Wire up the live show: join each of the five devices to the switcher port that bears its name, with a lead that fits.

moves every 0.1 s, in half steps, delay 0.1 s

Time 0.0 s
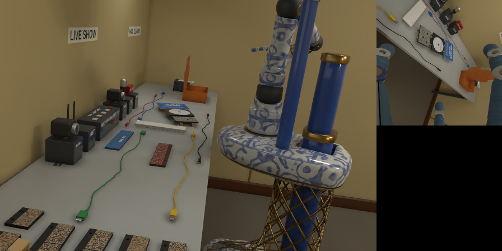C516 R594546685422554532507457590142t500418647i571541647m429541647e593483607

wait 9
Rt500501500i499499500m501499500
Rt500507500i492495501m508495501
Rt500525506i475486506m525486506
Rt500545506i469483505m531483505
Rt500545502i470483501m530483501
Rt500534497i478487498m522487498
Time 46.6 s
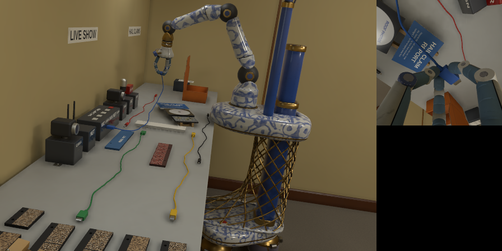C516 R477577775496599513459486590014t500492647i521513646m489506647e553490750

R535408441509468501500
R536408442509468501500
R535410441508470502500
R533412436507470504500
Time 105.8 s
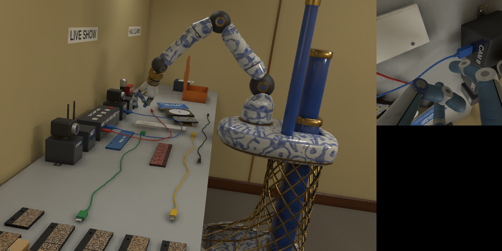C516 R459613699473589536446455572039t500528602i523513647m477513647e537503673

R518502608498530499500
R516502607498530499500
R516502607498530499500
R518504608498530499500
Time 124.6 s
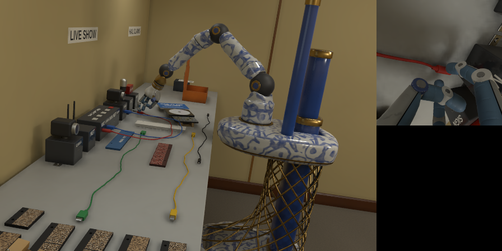C516 R457627736460590516417457536031t500528602i518510647m482510646e541516711

R500510500
R500504500
hold
hold
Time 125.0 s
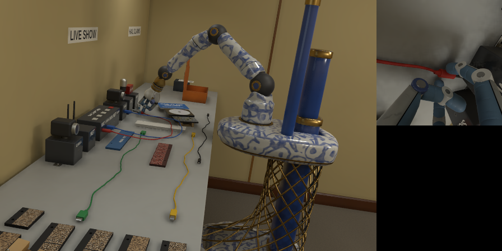C516 R457629736461590517417457537031t500528602i518510647m482510646e540517710

hold
R500502500
hold
R500502500
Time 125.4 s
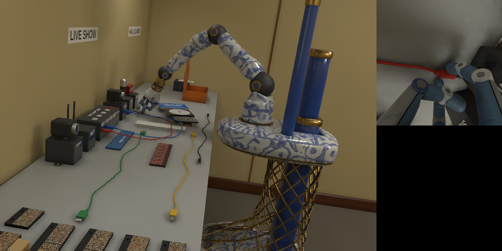C516 R457629736461590517417457536031t500528602i518510646m482510646e540518710

hold
Rm501501501
hold
Rm501501501
R501500498i500500501
R502498497m499500500
R499496497m498499500
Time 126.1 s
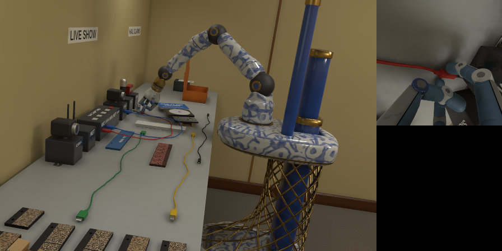C516 R457629736461590517417457537031t500528602i518511647m483511647e540517710

Rm499499499
Ri500500499
hold
hold
hold
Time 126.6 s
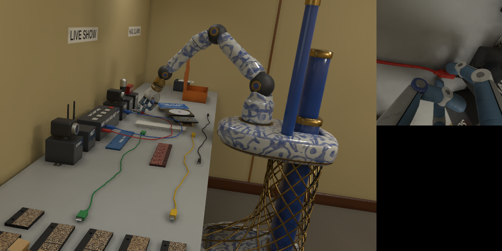C516 R457629735461590517417457537031t500528602i518511647m482510646e540517710

Ri492495500m508495500
hold
Rm507496500
Ri496498500m505498500
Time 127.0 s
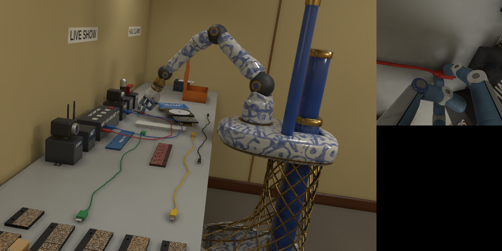C516 R457629735461590517417457536023t500528602i513507647m487507647e540517710

Ri494497499m507498499
Ri491496497m509497497
Ri489495495m511496496
Ri487495493m512496494
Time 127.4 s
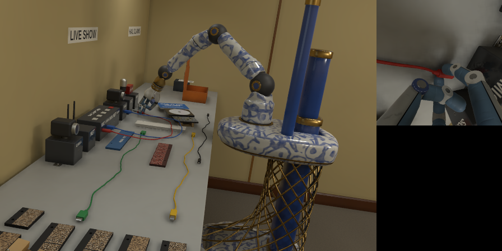C516 R457628735461590517417457536021t500528602i512506648m488506648e540517710

Ri485495491m513496492
Ri484496490m514497491
hold
hold
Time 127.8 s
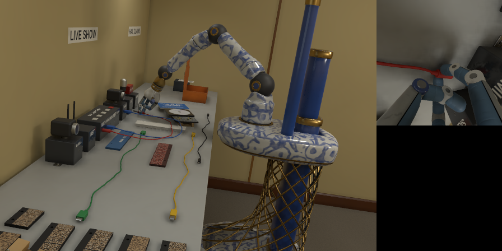C516 R457629735461590517417457536020t500528602i511504646m488505646e540517710

R500490500
R500478500
R500462500
R500458500
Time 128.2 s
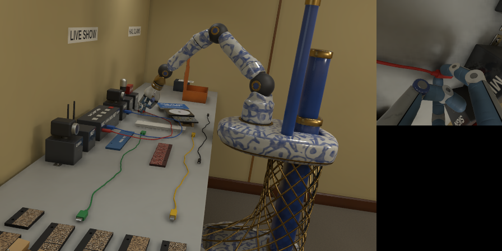C516 R457626735461590517417457537020t500528602i511504646m488505646e541516710

R500472500
hold
hold
hold
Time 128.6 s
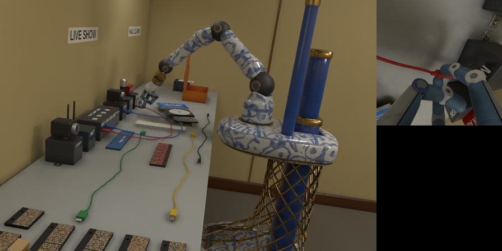C516 R457621735461590517417457536020t500528602i511504646m488505646e543513710

R505494503500494500500
R509488508500488500500
R513482510500482500500
R516480512500476500500
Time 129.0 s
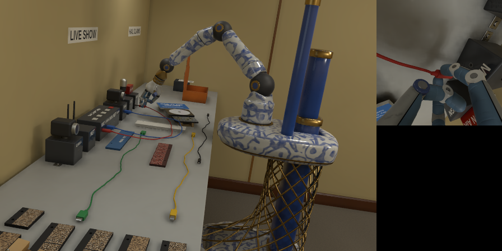C516 R458619736460590515415457532020t500528602i511504646m488504646e545513711

R518478513500472500500
R517476515500472500500
R512480512500478500500
R509486508500484500500
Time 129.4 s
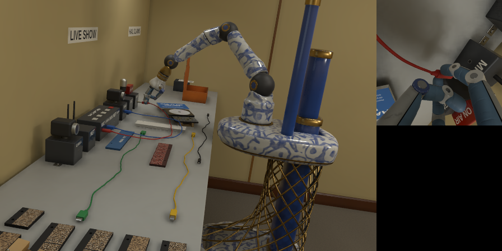C516 R462615739458590508411457514020t500528602i511504646m488504646e554513719

R505492503
hold
hold
hold
R497508494
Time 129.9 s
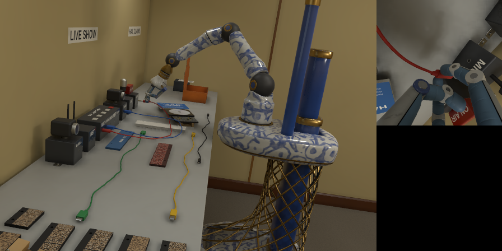C516 R463613739458590505410457510019t500528602i511504646m488504646e557514722

R493516484499502502500
R488520477499504502500
R486522476500504500500
R484522476500504500500
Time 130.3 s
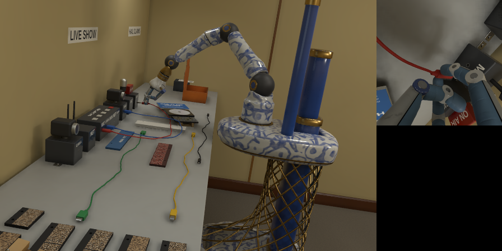C516 R461616737457590506411457511020t500528602i511504646m488504646e554514721

R484520479
R485512486502502501500
R487506495
R492502498
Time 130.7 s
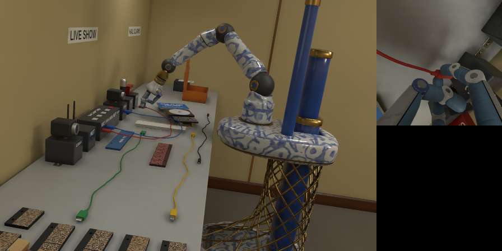C516 R458620732457590507411457513020t500528602i511504646m488504646e548515717

hold
hold
R499498502
R496498502
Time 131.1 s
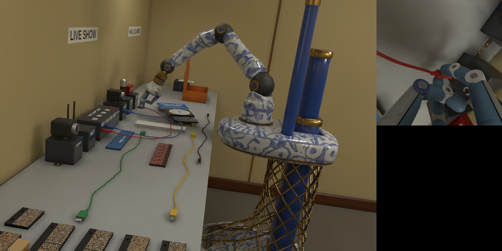C516 R457620732457590507411456513020t500528602i511504646m488504646e548516717

R492498502
R490500501
R490500501
R487500502
